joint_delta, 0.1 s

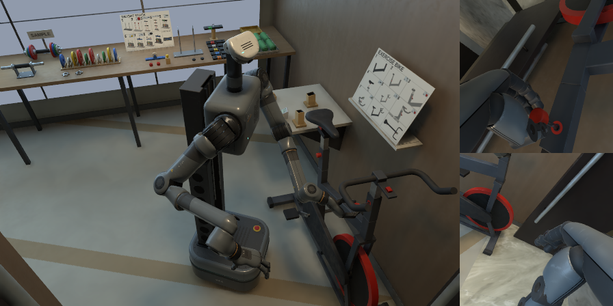R joints -43 26 40 128 71 -73 -40, 266 -501 894, 0 0 -100, 96 29 0, 96, tips 17 -13 122, 29 106 123, 6 107 125, -18 107 121. L joints 30 3 -65 55 -54 -55 -10, 624 -33 836, 84 54 2, -47 71 52, 19, tips 17 -32 123, 25 -68 125, 6 -67 125, -14 -62 121. Torso joints 708. Base. Camera 420 -1100 2011, -25 70 -66, 95 32 -3

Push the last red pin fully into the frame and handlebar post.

L507498502489502507504485t502482494i499513496m500508497r500500500 B500500500
